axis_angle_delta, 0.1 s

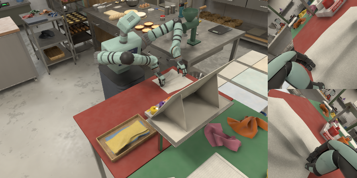R 449 89 852, 0 0 -100, 100 0 0, 1, tips 13 34 103, 18 45 104, 3 49 104. L 455 303 858, 0 0 -100, -100 1 0, 41, tips 13 -12 104, 18 -66 105, 4 -67 105. Base. Camera 1377 -781 1828, -66 43 -62, 59 80 -7

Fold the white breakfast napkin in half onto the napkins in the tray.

right position: 0.0 0.0 -0.2; rotation: -0.53 0.76 -0.38 0.2; gripper: 0.0; thumb: 0.1 0.6 -0.2; index: 0.0 -0.3 -0.2; middle: 0.0 -0.2 0.0
left position: 0.0 0.0 -0.2; rotation: 0.43 -0.82 0.39 0.1; gripper: 4.2; thumb: 0.0 0.0 0.0; index: 0.0 0.0 0.0; middle: 0.0 0.0 0.0
base: 0.0 0.0 0.0
